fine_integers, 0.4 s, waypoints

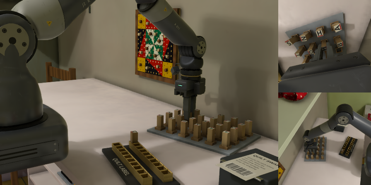R 632 66 46, -1 0 -100, 97 26 -1, 15. Base. Camera -77 -730 351, 53 82 -21, 84 -54 1
63234,6606,4577,-19070,-24877,24,1493,0,0,0

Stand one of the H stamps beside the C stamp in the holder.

62643,6371,10474,-18185,-25531,42,0,-20,15,2
